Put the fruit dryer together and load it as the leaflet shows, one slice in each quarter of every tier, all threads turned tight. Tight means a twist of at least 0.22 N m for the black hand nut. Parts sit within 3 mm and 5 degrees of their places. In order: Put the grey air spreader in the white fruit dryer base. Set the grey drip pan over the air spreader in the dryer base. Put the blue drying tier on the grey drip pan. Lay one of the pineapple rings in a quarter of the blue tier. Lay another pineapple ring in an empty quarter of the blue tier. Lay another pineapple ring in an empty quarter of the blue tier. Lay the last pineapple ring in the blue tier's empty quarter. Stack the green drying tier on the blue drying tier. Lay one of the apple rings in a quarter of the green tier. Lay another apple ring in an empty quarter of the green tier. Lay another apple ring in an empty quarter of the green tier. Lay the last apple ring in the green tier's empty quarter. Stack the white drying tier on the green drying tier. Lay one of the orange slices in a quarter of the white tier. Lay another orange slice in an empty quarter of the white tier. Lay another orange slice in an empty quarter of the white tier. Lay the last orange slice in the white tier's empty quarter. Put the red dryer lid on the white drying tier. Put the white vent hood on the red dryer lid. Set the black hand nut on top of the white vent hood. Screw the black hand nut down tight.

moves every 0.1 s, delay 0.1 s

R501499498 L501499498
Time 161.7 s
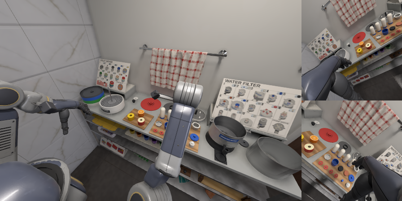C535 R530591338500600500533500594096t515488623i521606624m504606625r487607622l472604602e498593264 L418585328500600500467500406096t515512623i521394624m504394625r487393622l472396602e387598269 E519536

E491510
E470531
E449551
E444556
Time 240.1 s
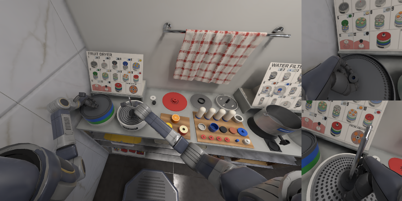C550 R467653352458591504511501599049t515503625i515590625m506543574r490541564l478540559e545624273 L400645361539591516537500407014t517474625i515432626m506457574r490460566l479461560e417626261 E505550

R502498499 Lt500484496i502515496
R506490498r500499501 Lm500500497r500500497l501499497
R510480498 Lt499485496i501515496m500500497r500500497l501500497
R515468498r500499501 Lm500500497r500500497
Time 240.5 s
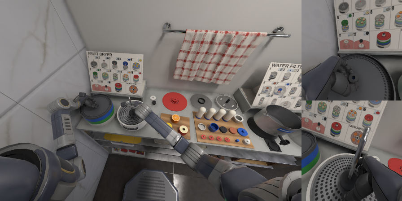C550 R468651351458591504511501599049t515503625i515590625m506543574r490541565l478540559e545624273 L400645361539591516537500407012t517472624i516433625m507457571r490460563l479461557e417626261 E505550

R521460498t500502500i500499500 Li502515496m500500497r500500497l500500498
R528460496500498499500t500503500i500496500
R535464495501495497500t500501500i500499500 Lt500485496m500500497r500499497l500500498
R541473493501493496500t500503500i500495500
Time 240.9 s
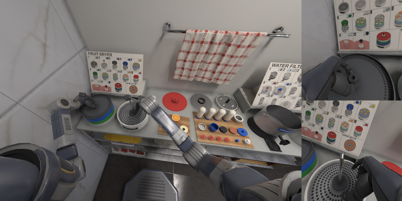C550 R477636350459591504511501599047t515504625i515589625m506543574r490540566l478540559e548624274 L400645361539591516537500407012t517472624i515434625m507457568r490460560l479460554e417626261 E505550

R546483491502491494500t500500499i500501500 Lm500500497l500499498
R549492490502489493500
R550497490502488493500t500499500 Lm500499498r499499499
R550498489502488492500
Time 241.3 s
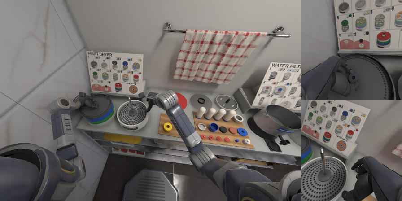C550 R497628347466594502497497600045t515505624i515587625m506543574r490540566l478540559e555626270 L400645361539591516537500407012t517472624i515433625m507456564r490459557l479460552e417626261 E505550

R550498489502488492500e517504486 Lm500499499l500499499
R549498490503488493500e516503487 Lr500499499
R549498490503488493500
R549499489502488492500
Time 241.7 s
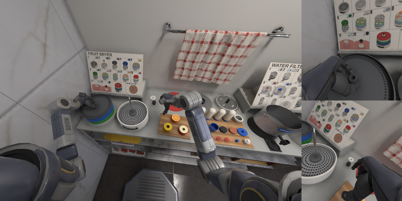C550 R521627342478598501477494597046t515505625i515588625m506543574r490540566l478540559e563629261 L400645361539591516537500407012t517472624i515433625m507455563r490458556l478459551e417626261 E505550

R549499489502488492500
R550498489502488492500
R550499489503488492500
R549499490503488493500
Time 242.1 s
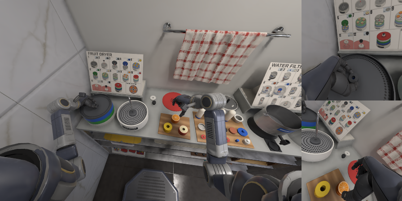C550 R541627338488599501461495592046t515505625i515588625m506543574r490540566l478540559e566629258 L400645361539591516537500407012t517472624i515433625m507455563r490458556l478459551e417626261 E505550

R549499490502489493500
R548498490502489492500
R544498490502489493500
R533499492502492495500
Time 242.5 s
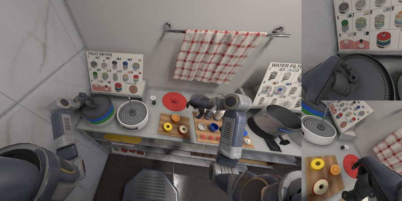C550 R563626334499600504445496583046t515505625i515588625m506543574r490540566l478540559e572628257 L400645361539591516537500407012t517472624i515433625m507455563r490458556l478459551e417626261 E505550

R523499495501495496500
R512500497500497498500
hold
hold
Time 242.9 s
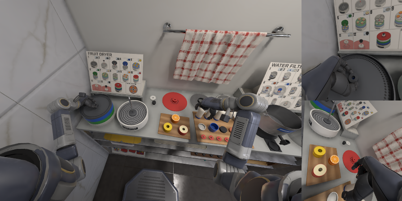C550 R574626331504600506437498578046t515505625i515588625m506543574r490540566l478540559e575627257 L400645361539591516537500407012t517472624i515433625m507455563r490458556l478459551e417626261 E505550

hold
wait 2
R499500499
hold
hold
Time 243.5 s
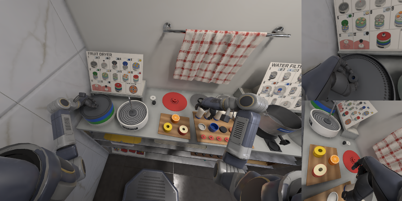C550 R574626331504600506437498578046t515505625i515588625m506543574r490540566l478540559e575627257 L400645361539591516537500407012t517472624i515433625m507455563r490458556l478459551e417626261 E505550

hold
L501490499
L501478499
R500499499 L501464499t501487496i502514496r500499500
R500499499 L502454498t502489497i502512497
